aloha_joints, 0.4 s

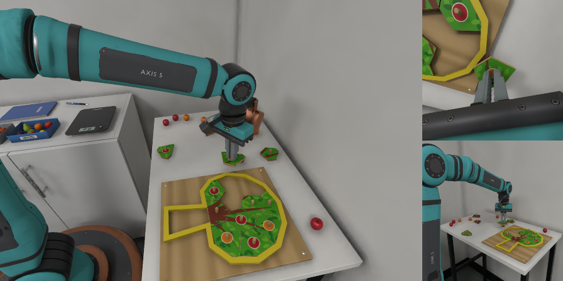R joints 19 2 107 0 70 -25, 634 -191 64, 0 0 -100, -11 99 0, 7. Base. Camera 299 -536 483, 48 64 -60, 78 -62 -4
[0.324, 0.040, 1.874, 0.006, 1.221, -0.436, 0.06, 0.000, 0.000, 0.000]

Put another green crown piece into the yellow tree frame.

[0.430, 0.008, 1.941, -0.001, 1.195, -0.973, 0.00, 0.000, 0.000, 0.000]
